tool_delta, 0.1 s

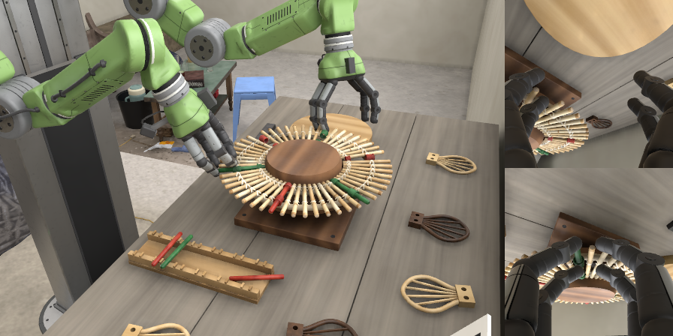R -74 426 722, 46 89 3, -9 1 100, 14, tips 20 -15 146, 18 15 146, -18 16 147, -18 -15 146. L 182 437 890, 10 95 -29, 95 0 33, 99, tips 18 58 147, 18 -57 147, -18 -58 147, -18 57 146. Base. Camera 537, -2 52 85, 100 4 0

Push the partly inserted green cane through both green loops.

R492500503500499499505t496495502i500500500m500499500r500498501 L500501501500500500501t500500500i500500500m500500500r500500500
